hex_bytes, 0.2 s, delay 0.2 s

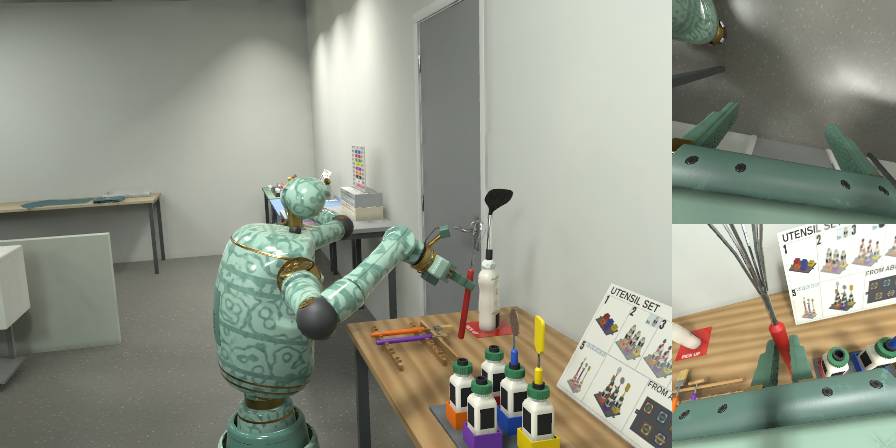R 308 409 1468, 81 56 15, 18 1 -98, 15. L -192 537 2493, 0 100 0, -18 0 98, 110. Base. Camera 1502, -1 16 99, 100 5 0

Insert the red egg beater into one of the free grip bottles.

8388557E780887E807FFF800800800800800800000800800800
